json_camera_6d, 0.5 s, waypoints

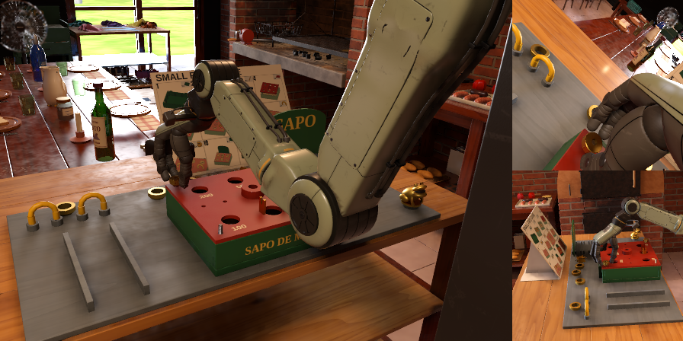R -173 12 994, -2 92 40, -66 -31 68, 31, tips 19 31 149, 31 81 150, 8 80 150, -13 48 78. Base. Camera 522, 3 -92 -39
{"arm": {"position": [-0.173, 0.012, 0.994], "rotation": [-0.747, 0.252, -0.615, -0.664, -0.315, 0.678], "gripper": 0.031, "thumb": [0.019, 0.031, 0.149], "index": [0.031, 0.081, 0.150], "middle": [0.008, 0.080, 0.150], "ring": [-0.013, 0.048, 0.078]}, "base": [0.000, 0.000, 0.000]}

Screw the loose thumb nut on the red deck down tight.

{"arm": {"position": [-0.174, 0.012, 0.993], "rotation": [-0.124, 0.389, -0.913, -0.992, -0.074, 0.103], "gripper": 0.030, "thumb": [0.019, 0.031, 0.149], "index": [0.031, 0.080, 0.150], "middle": [0.008, 0.080, 0.150], "ring": [-0.013, 0.048, 0.079]}, "base": [0.001, 0.000, 0.000]}
